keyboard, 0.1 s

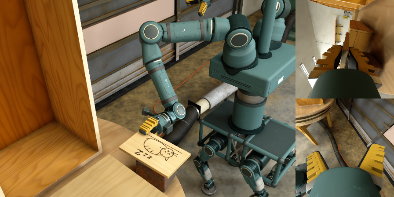R 225 637 1761, -81 50 -30, -45 -21 87, 87. L -46 798 903, -64 -8 -76, -5 100 -6, 9. Camera 923, -2 58 82, 100 4 0

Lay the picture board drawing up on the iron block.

L> f1 s1 x6
